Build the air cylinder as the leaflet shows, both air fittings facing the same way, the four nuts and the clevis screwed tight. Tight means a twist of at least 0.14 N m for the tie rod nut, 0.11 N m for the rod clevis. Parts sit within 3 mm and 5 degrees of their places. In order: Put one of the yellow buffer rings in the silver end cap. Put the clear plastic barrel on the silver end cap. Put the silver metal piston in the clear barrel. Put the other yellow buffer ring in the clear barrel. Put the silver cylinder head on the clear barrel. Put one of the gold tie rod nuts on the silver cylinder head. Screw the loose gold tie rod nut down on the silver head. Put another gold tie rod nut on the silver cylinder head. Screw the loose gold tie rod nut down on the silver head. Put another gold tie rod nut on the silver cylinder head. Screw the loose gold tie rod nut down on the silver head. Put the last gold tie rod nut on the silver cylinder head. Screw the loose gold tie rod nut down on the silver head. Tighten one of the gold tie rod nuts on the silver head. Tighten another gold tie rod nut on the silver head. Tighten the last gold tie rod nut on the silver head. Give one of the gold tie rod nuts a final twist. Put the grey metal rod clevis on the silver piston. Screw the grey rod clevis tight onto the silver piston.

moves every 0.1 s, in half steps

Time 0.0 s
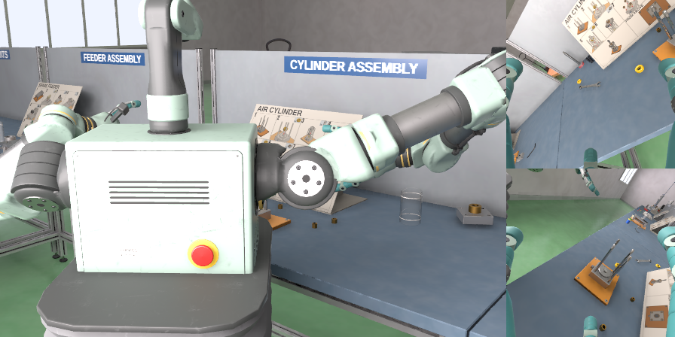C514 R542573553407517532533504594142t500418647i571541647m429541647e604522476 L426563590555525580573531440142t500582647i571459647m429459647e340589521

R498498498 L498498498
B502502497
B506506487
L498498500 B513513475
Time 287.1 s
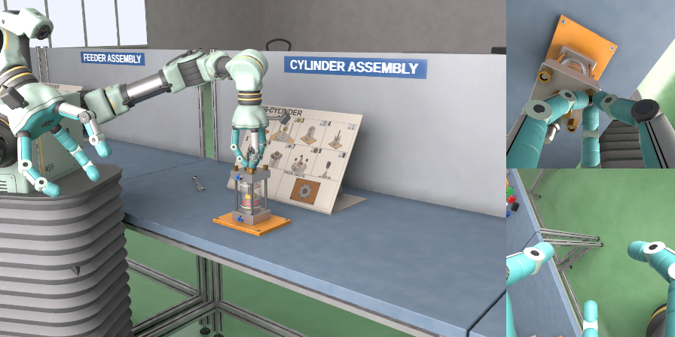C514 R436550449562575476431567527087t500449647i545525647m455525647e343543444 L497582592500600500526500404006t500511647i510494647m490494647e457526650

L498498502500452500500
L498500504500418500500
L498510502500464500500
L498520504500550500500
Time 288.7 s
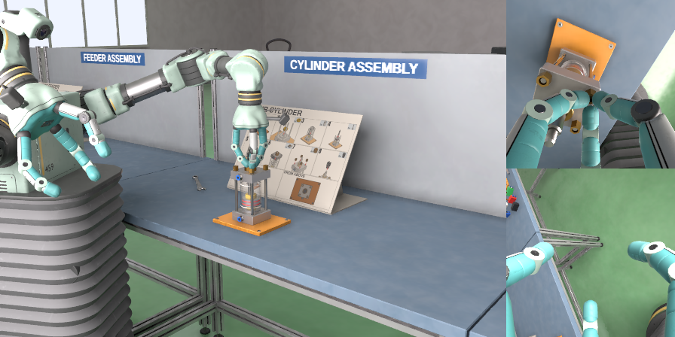C514 R436550449562575476431567527087t500449647i545525647m455525647e343543444 L497582592500600500528500404005t500511647i510495647m491495646e457525650

L498510502500454500500m499500501
L498520504500546500500
L498520504500614500500
L498512504500638500500
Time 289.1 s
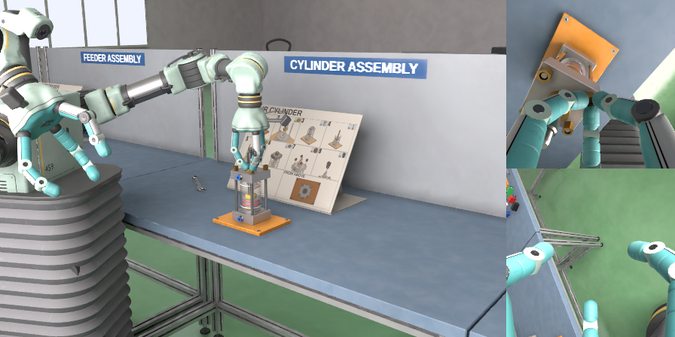C514 R436550449562575476431567527087t500449647i545525647m455525647e343543444 L497583592500600500534500406006t500511647i509494646m490495647e458527651

L498510502500644500500m501500500
L498510502502636500500
L498506502502596500500m502500499
L498498504500542500500
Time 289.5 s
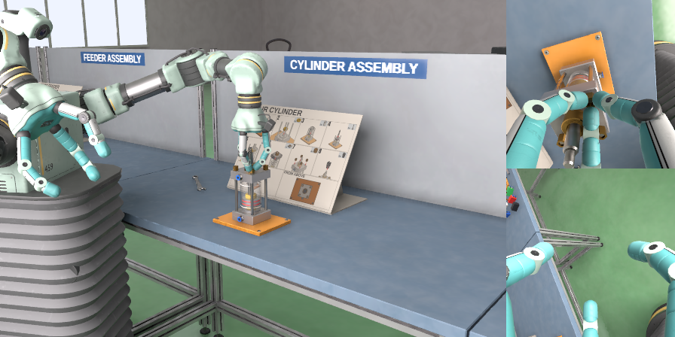C514 R436550449562575476431567528087t500449647i545525647m455525647e343543444 L497584592501600500449500414008t500511647i510494646m489494647e457525650

L498490504500468502500
L498484504500410502500
L498486502500372500500i500501500
L498492502500360500500
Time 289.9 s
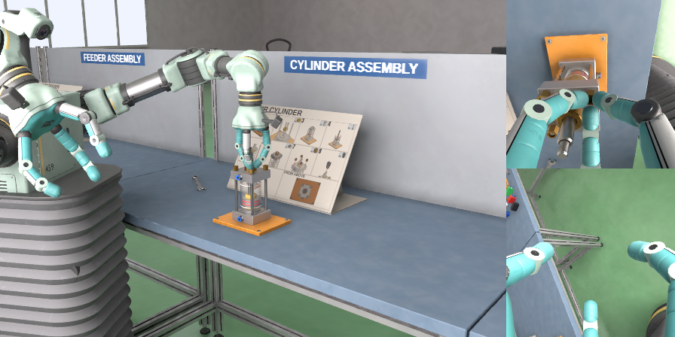C514 R436550449562575476431567528087t500449647i545525647m455525647e343543444 L497582592500600500475500403006t500511647i510494647m491494646e457524650

L496498502500358500500m499500500
L498500502500374500500
L498510502500456498500
L498520502500548500500
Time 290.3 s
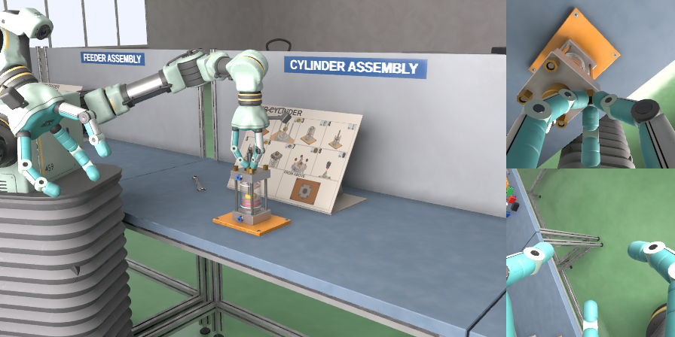C514 R436550449562575476431567527087t500449647i545525647m455525647e343543444 L497582592500600500553500415007t500511647i510495647m490494646e458526650

L498520504500614500500
L498512504500636500500i499500500
L498510504500642500500m501500500
L498510502500636500500
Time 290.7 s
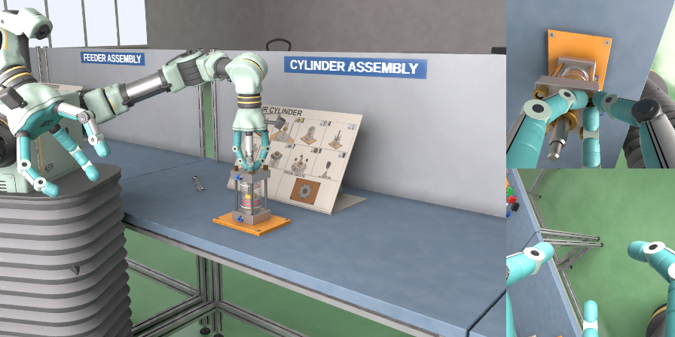C514 R435550449562575476431567528087t500449647i545525647m455525647e343543444 L497584592501600500482500402007t500511647i510494646m489494646e457525651

L498504504500596502500
L498498504502542502500m502500500
L498490504500468502500
L498484502500408500500e502506496
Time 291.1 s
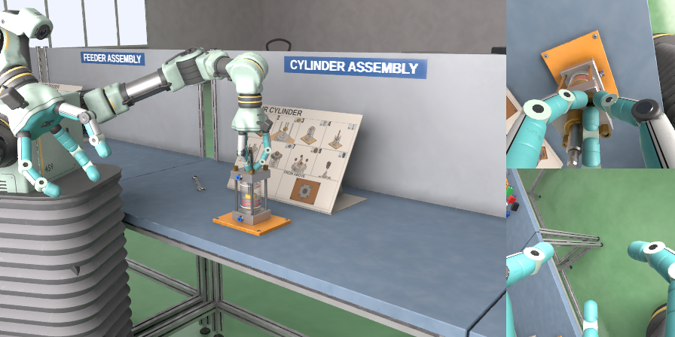C514 R436550449562575476431567528087t500449647i545525647m455525647e343543444 L497583592500600500450500413008t500512647i510494647m490494647e457524650

L498486502500372500500i498501500m502501500
L496492502500362500500i499501500m500501500
L496498502500358500500
L498500502500374500500i501500500m499500500
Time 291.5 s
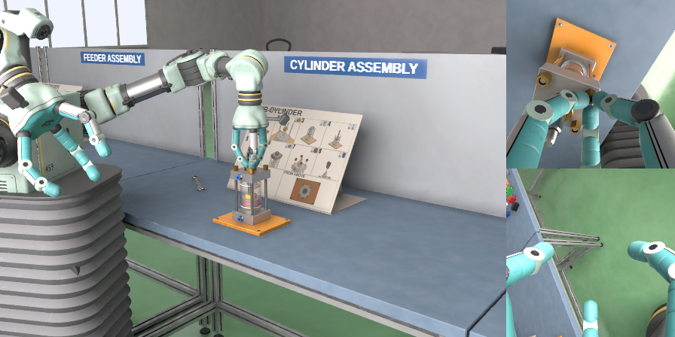C514 R436550449562575476431567527087t500449647i545525647m455525647e343543444 L497582592500600500528500404005t500511647i509495647m491495647e457526650

L498510504500454500500
L498520504500548500500
L498520502500614500500
L498512502500636500500
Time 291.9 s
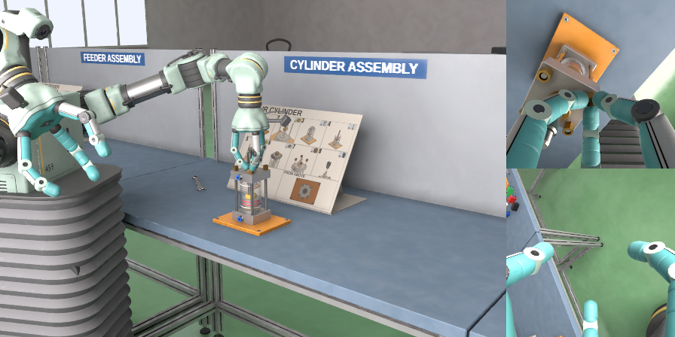C514 R436550449562575476431567527087t500449647i545525647m455525647e343543444 L497584592500600500524500403007t500511647i510494647m490495647e458526651

L498510502500642500500
L498510504500636500500i499501500m501500500
L498504504500596500500
L498498504500542500500
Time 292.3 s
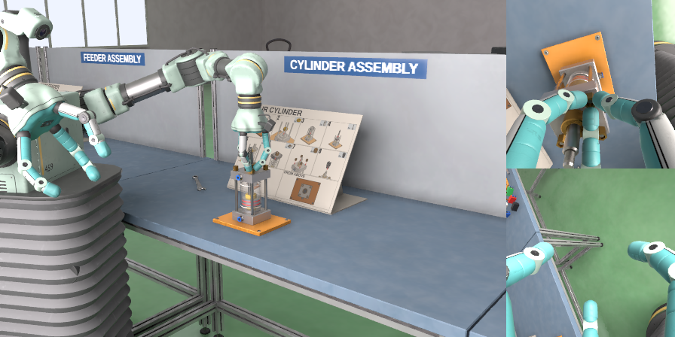C514 R436550449562575476431567528087t500449647i545525647m455525647e343543444 L497584592501600499449500414009t500512647i511493647m489494647e457525651

L498490504500468502500i499502499
L498484502500410502500i498503499m503501499
L498484502500374500500
L498490502500370500500i499501500m501500500
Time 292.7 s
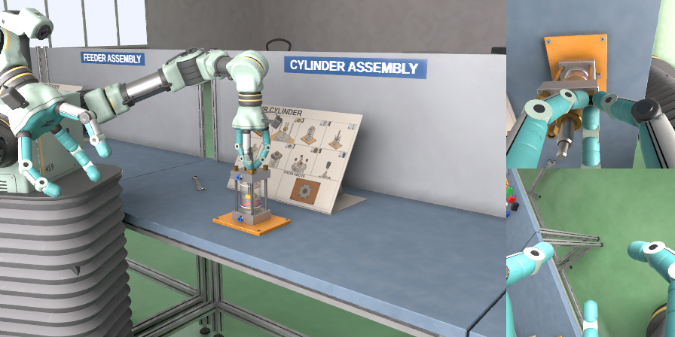C514 R436550449562575476431567527087t500449647i545525647m455525647e343543444 L497582592500600500485500401005t500511647i509495646m491495647e457524650

L496496502500406500500i500499500
L498500502500452500500m499500500
L498498502
hold
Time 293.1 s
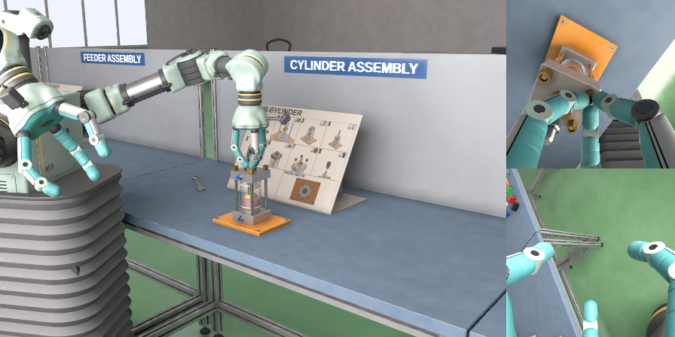C514 R436550449562575476431567527087t500449647i545525647m455525647e343543444 L497582592500600500526500404006t500511647i509495646m491495647e457525650

hold
L498498504500452500500
L498500504500420500500
L498512502500464500500
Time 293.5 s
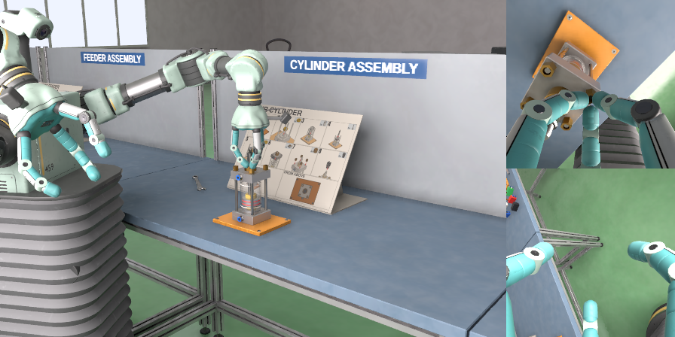C514 R436550449562575476431567528087t500449647i545525647m455525647e343543444 L497582592500600500540500408006t500511647i509494646m490495647e457525650

L498520502500550500500
L498520502500614500500
L498512504500636500500
L498510504500642500500
